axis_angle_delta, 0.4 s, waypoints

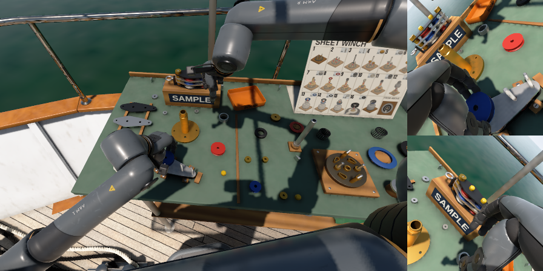R 581 -116 210, 0 0 -100, 100 1 0, 47, tips 17 14 124, 26 78 125, 6 78 125, -13 40 66. L 436 58 78, -1 3 -100, -85 52 2, 48, tips 17 -14 124, 26 -78 125, 6 -79 125, -13 -42 57. Base. Head -10 54. Camera 122 -13 609, 58 -10 -81, -17 -99 0

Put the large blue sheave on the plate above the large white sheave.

right gripper: 4.8; thumb: -0.1 0.0 0.0; index: 0.0 0.1 0.0; middle: 0.0 -0.1 0.0; ring: 0.0 0.0 0.0
left position: 0.0 0.0 -1.0; gripper: 3.3; thumb: 0.1 -1.9 -0.3; index: -0.1 0.9 -0.1; middle: 0.0 1.1 -0.2; ring: 0.0 0.1 0.0
base: 0.0 0.0 0.0
